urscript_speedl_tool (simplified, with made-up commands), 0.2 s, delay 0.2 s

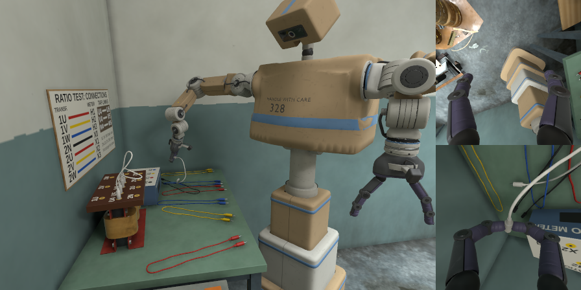R -260 383 1287, -27 84 47, -25 41 -88, 6, tips 0 -12 129, 0 11 129. L 391 295 497, 0 100 0, -96 0 28, 126, tips 0 75 146, 0 -74 147. Base. Camera 531, -1 23 97, 100 3 0

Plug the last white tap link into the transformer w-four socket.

right: speedl(in_tool([-0.019, -0.013, -0.054, -0.01, 0.24, -0.41]), a=5)
right: rq_move(255)
right: set_thumb([0.000, 0.000, 0.000])
right: set_index([0.000, 0.000, 0.000])
left: speedl(in_tool([0.000, 0.000, 0.000, 0.00, 0.00, 0.00]), a=5)
left: rq_move(0)
left: set_thumb([0.000, 0.000, 0.000])
left: set_index([0.000, 0.000, 0.000])
set_base([0.000, 0.000, 0.00])
